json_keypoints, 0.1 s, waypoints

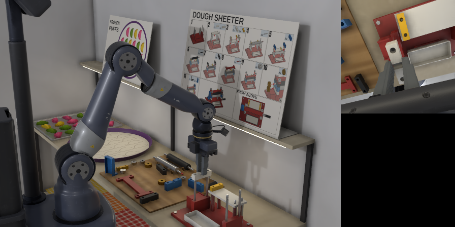R 503 -24 972, 0 0 -100, 18 -98 0, 17. Base. Camera -227 -1352 1669, 40 87 -31, 91 -42 0
{"arm": {"points": [502.8, -23.9, 1091.8, 499.8, -6.2, 971.7, 506.3, -42.7, 971.9]}, "base": [0.0, 0.0, 0.000]}

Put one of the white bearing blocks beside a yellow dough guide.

{"arm": {"points": [502.3, -23.3, 1088.2, 499.7, -10.0, 968.1, 505.0, -38.7, 968.3]}, "base": [0.5, 0.6, 0.000]}
